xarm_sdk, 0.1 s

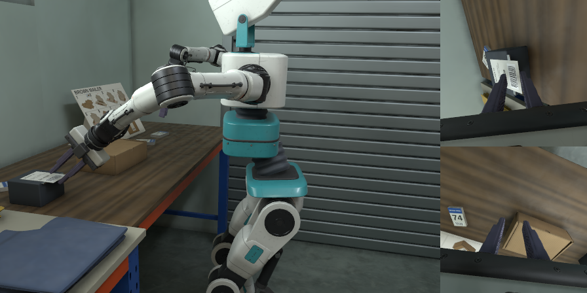R 402 -250 197, 26 0 -97, 0 100 0, 40. L 625 267 87, 73 -14 -67, -66 12 -74, 30. Base. Camera 90 1382 483, 4 -97 -25, -100 -5 3
right.set_servo_cartesian([401.7, -249.7, 196.6, -179.9, 15.1, 179.9])
right.set_gripper_position(263)
left.set_servo_cartesian([625.4, 267.2, 86.9, -132.3, 0.0, -100.6])
left.set_gripper_position(199)
base.move(0.0, 0.0, 0.0)

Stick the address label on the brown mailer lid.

right.set_servo_cartesian([401.5, -249.6, 196.7, -179.9, 15.1, 179.9])
left.set_servo_cartesian([629.5, 267.1, 96.0, -132.0, 0.0, -100.5])
left.set_gripper_position(0)
base.move(0.2, -0.1, 0.0)
